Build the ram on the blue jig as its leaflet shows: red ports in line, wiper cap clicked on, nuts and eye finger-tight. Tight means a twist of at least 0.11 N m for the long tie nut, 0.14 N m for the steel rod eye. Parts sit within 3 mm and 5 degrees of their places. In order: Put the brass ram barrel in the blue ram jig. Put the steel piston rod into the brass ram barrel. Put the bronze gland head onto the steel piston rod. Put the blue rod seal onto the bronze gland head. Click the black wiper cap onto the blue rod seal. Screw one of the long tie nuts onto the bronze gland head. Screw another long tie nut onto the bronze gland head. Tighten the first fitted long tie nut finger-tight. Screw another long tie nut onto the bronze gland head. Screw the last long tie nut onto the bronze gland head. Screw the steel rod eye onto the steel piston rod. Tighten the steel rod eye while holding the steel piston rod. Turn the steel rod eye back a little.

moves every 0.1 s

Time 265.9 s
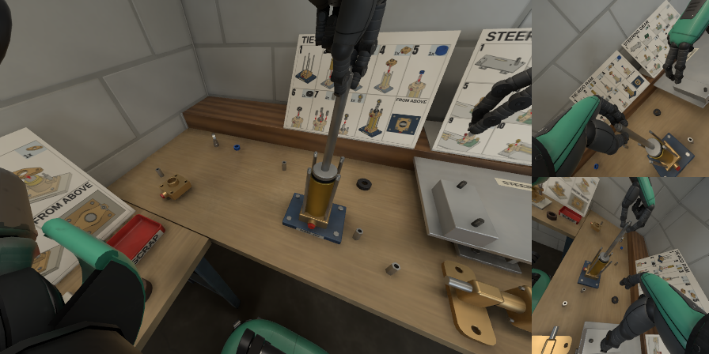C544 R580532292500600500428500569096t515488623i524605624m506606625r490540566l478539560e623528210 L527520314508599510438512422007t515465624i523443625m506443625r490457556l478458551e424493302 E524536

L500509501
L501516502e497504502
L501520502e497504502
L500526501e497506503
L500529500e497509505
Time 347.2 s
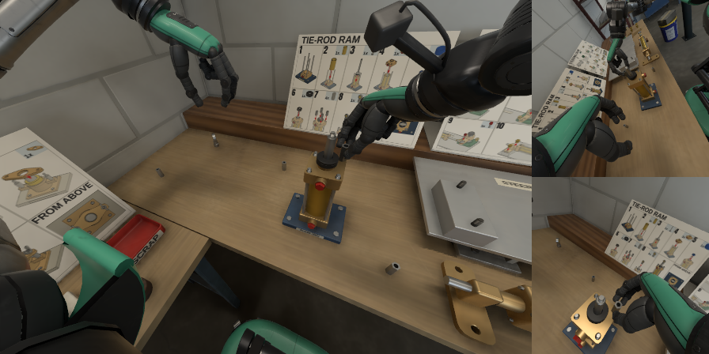C544 R536551318467594502508501600015t513532624i525561625m505564626r490540558l478539553e613530238 L472532339500600500400500507040t515480625i523426625m506425626r490459566l478461560e394520292 E524536

R500499504500444501500t501499500m500499500r500500502l501500502
R499500504500444501500
R498500504500442501500r500500503l501499502
R497500503500441501500t502500500i499500500m501499499r500499504l500500505
R497499502500448502500t502504500i499496500m501494499r500500506
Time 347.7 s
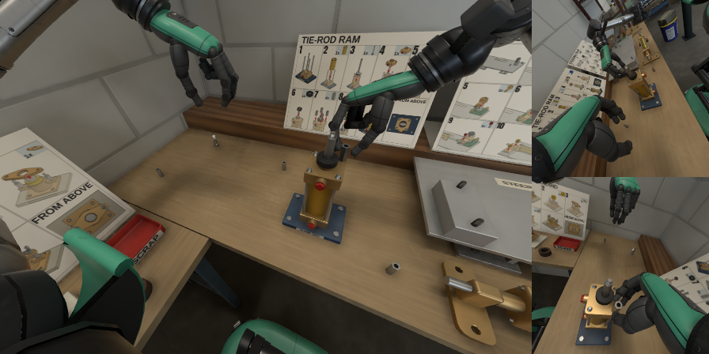C544 R536551318480594472420501561016t514531624i524562625m506563626r490540562l479539556e604537250 L472532339500600500400500506040t515480625i523426625m506425626r490459566l478461560e394520292 E524536

R497499501500461501500e468493530
R499499500500476500500i500496500
R500499499501488500500t500499500i499500500m500500499
R501500499500505500500t501511497i499495499m500495498r500501498l500500499
R502500498500522500500t502521492i498491496m499490495r500500497l501500497
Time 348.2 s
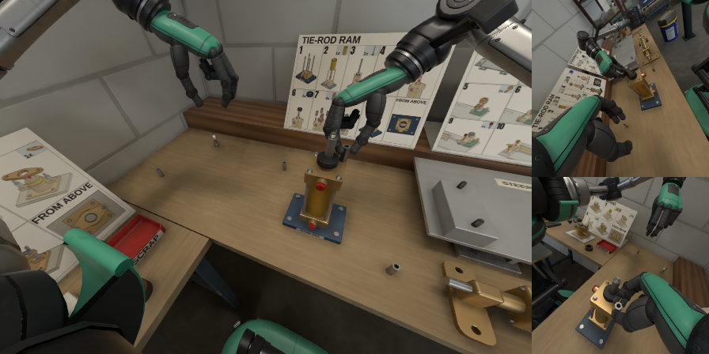C544 R536551318490594467404499528009t515534624i523559625m506559625r490540566l478539559e596535258 L472532339500600500400500507040t515480625i523426625m506425626r490459566l478461560e394520292 E524536

R503500498500539499500t503526489i498487495m499488494
R503499497501551500500t502516494i499492497m500492497r500500497l501501497e540498459
R503499497501557500500t502518493i498491497m500490496r500500497
R502499496501557501500t502521491i498490496m500488494r500500497l500500498
R501499496500556501500t503523490i497488495m499486493r500500497l500500498
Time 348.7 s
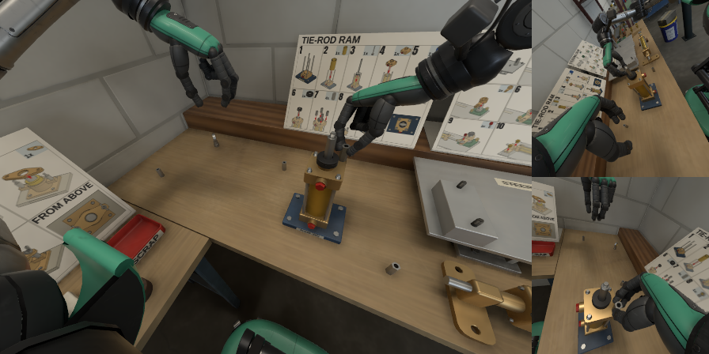C544 R536551318470594485457500590006t515537623i524558625m506559625r491540561l479540555e612534240 L472532339500600500400500507040t515480625i523426625m506425626r490459566l478461560e394520292 E524536

R500499496500555501500t503524490i497487495m499485493l500500498
R499499496500555500500r499501497l500501498e497485504
R499499497500556500500i498487495l500501498e487484519
R498499497500556500500t502518493i499490496m500488495
R498499498500547500500t501506498i499497499m500496498r500500501l500499501
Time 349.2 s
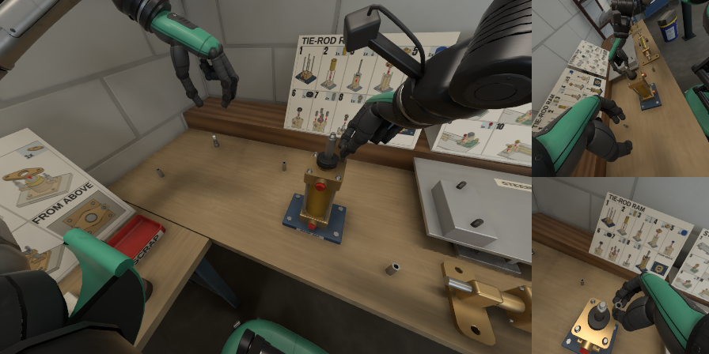C544 R536551318470594517551500586006t515537624i524557625m506558625r490541557l478541552e610526244 L472532339500600500400500507040t515480625i523426625m506425626r490459566l478461560e394520292 E524536

R498499498500534500500t500499500i499501500m500501500l500499501
R499499499500519500500t500499500i499502500m500502500r501499501
Rt501499500i500502500m500502500
Rt501498500i500502500m500502500
Rt501498500m500502500
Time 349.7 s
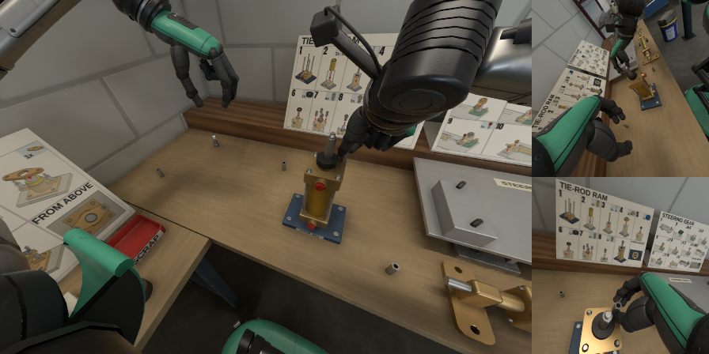C544 R536551318478594527576499566011t514535624i523561626m506561625r491540558l478540553e603523251 L472532339500600500400500507040t515480625i523426625m506425626r490459566l478461560e394520292 E524536

R500500500500497500500t501498500
R500500500500485500500t501497500
R501500500500471500500e521508477
R502500501499456500500
R503500502499446500500t501496501
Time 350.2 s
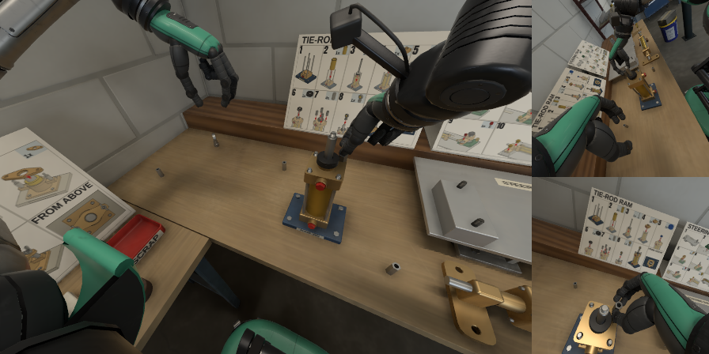C544 R536551317472594519555500583013t515534623i523562626m506562625r491540558l478540553e610526243 L472532339500600500400500506040t515480625i523426625m506425626r490459566l478461560e394520292 E524536

R503500503500443500500r500500501l501500501
R502500503501445500500t500499501r499500503l500500503
R500499504501445501500i500501500r499500503
R499499504500445501500l500500503e487513519
R499499504500443501500r500500502e477509531
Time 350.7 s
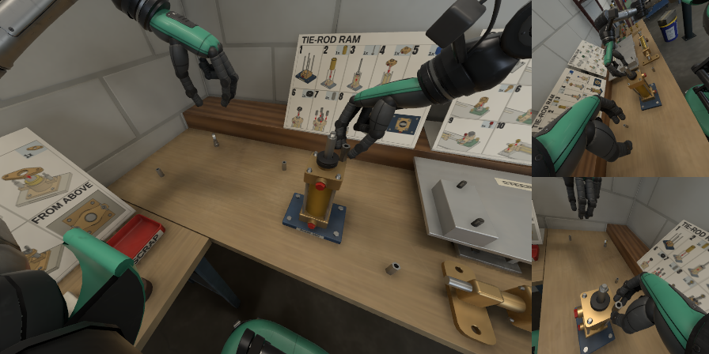C544 R536551318470594483453501588016t516531624i523563626m506562625r490540562l478540556e611535241 L472532339500600500400500506040t515480625i523426625m506425626r490459566l478461560e394520292 E524536

R498500503500442501500r500500502l500500502e467505540
R497500502500447501500t499505500i501494500m500495500r500500504l501499503
R497500501500459501500
R498500500501473500500t500505500i500494500m500495500
R500500499501487500500t500501499i499498499m500499499
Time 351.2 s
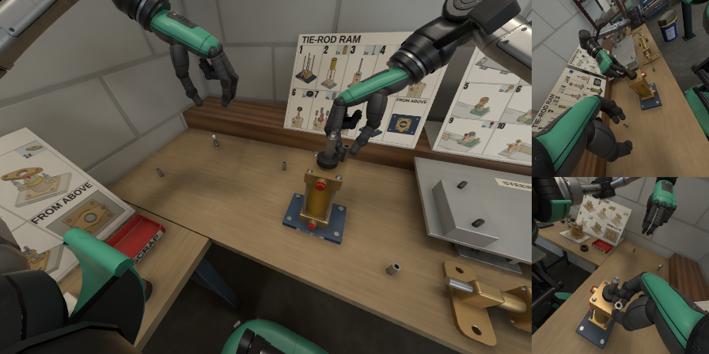C545 R536551318489594467404499528009t515534625i524558626m506558626r490540566l479539560e596536258 L472532339500600500400500506040t515480625i523426625m506425626r490459566l478461560e394520292 E524536

R501499499500503499500t501511496i498494497m500496497r500501499l500500499
R502500498500521499500t502521491i498489495m500491495r500500497l500500497
R503499498500538500500t503527488i497486494m500487494e534503469
R503499497500551500500t503523491i498488496m499488495r500500497l501500497
R503499496500556500500t503525489i497487495m499486493r500500497
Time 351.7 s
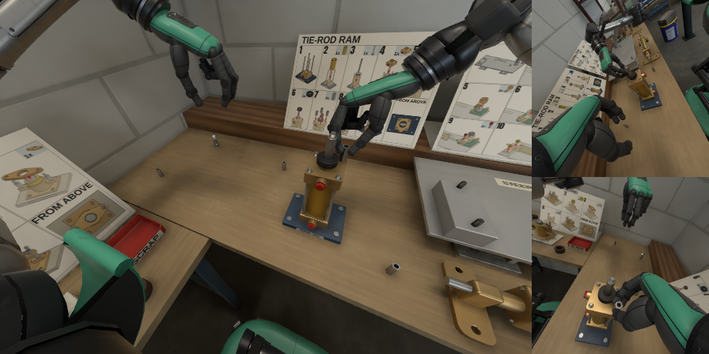C544 R536551318478594474424501565006t515537623i524557625m506559625r490540563l479539557e606536249 L472532339500600500400500507040t515480625i523426625m506425626r490459566l478461560e394520292 E524536

R502499496501557500500r500500497l501501498
R501499496501555501500m499484492r500500497l500500498
R500499496501555501500l500500498
R500499497500554501500r500501497l500500498
R499499497500556500500
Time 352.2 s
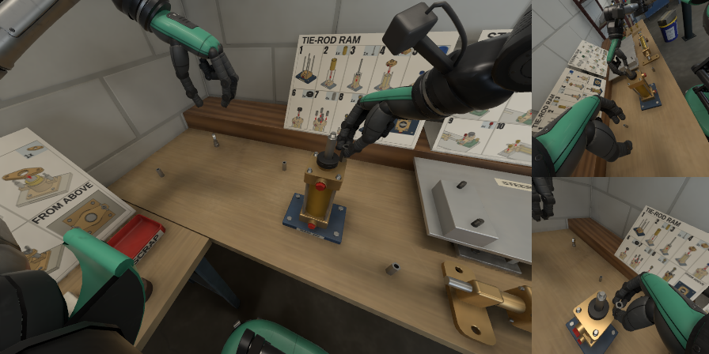C544 R536551317466594504511500599005t515538623i524556625m505559625r490540558l479539553e614530238 L472532339500600500400500507040t515480625i523426625m506425626r490459566l478461560e394520292 E524536

R499499497500557500500t503520492i498490496m500487494
R499499497500549501500t501508498i499496499m500495498r500500501
R499498498500536501500t499500500i500501500m500501500r500499501l500500501e475485527
R500498499499520500500t500499500i500501500m500502500
R500499499t501499500i500502500m500503500
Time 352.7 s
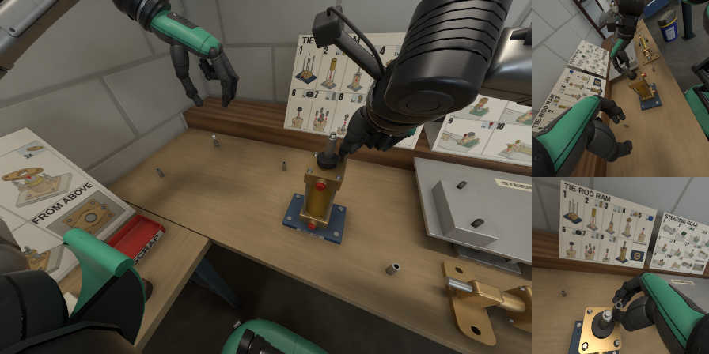C544 R536551318478594526575499566008t513536624i524558626m505560625r491540558l479539553e604523250 L472532339500600500400500507040t515480625i523426625m506425626r490459566l478461560e394520292 E524536

Rt501498499i499502499m500503500
R500500499500500500500t501497499i499502499
Rt501497500
hold
hold
Rt501497501
